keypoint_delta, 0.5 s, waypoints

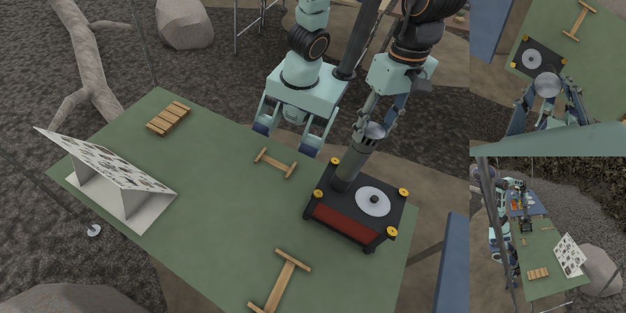R 327 453 418, 3 99 -11, -98 1 -21, 55. Base. Camera 866, 0 80 60, 100 0 0

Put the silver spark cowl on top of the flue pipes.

R500506500521500504479500496 B500500500
